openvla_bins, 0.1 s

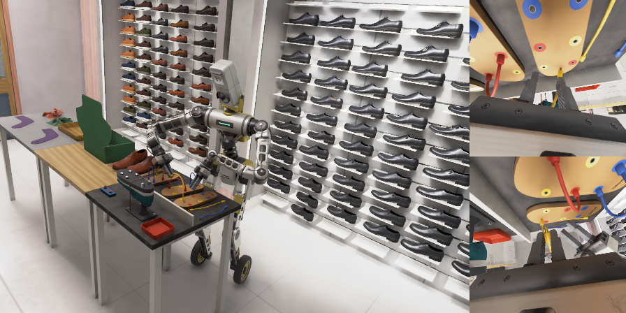R -356 103 1911, 50 86 -12, 60 -24 76, 11. L -234 169 1905, -55 83 -11, 39 14 -91, 33. Base. Camera 944, 10 -93 -36

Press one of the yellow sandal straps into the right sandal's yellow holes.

128 128 128 128 128 128 0 121 137 117 131 128 128 77 128 128 128
